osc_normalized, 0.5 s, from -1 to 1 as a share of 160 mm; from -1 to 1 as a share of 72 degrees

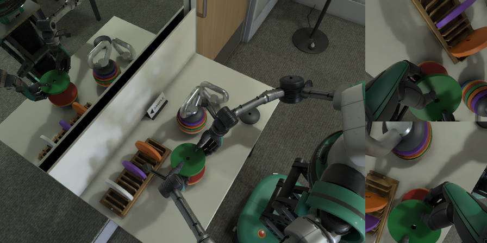R 511 150 155, 31 78 -55, -4 -57 -82, 12, tips 15 35 123, 22 63 125, 4 61 125, -12 59 122, -28 61 109. L 521 248 154, 10 -88 -46, -12 -47 88, 16, tips 21 -31 124, 23 -63 125, 4 -61 124, -12 -59 121, -28 -62 109. Base. Camera 264 560 1240, 29 -39 -87, -84 -55 -4

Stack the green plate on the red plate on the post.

[0.000, -0.002, -0.068, 0.000, 0.000, 0.000, 0.99, -0.003, -0.008, 0.003, 0.000, 0.000, 0.000, 0.000, 0.000, 0.000, 0.000, 0.000, 0.000, 0.000, 0.000, 0.000, 0.002, 0.002, -0.064, 0.000, 0.000, 0.000, 0.97, 0.000, 0.000, 0.000, -0.004, 0.010, 0.004, 0.000, 0.000, 0.000, 0.000, 0.000, 0.000, 0.000, 0.000, 0.000, 0.000, 0.000, 0.000]
